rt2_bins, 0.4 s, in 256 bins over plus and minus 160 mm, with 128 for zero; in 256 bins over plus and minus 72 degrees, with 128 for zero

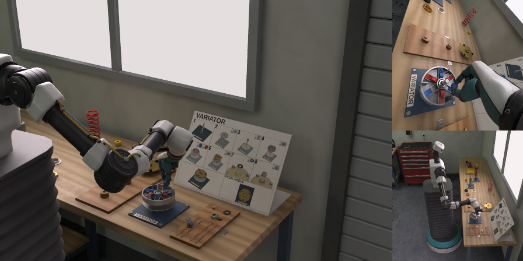R 397 -389 121, 0 0 -100, 63 78 0, 2, tips 15 34 124, 16 56 126, 6 45 63, -10 43 56, -22 42 51. Base. Camera -1043 -1230 1028, 82 41 -40, 45 -89 0

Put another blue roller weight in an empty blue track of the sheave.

0 128 130 122 128 128 126 255 128 128 128 128 128 128 128 128 128 128 128 128 128 128 128 128 128 128
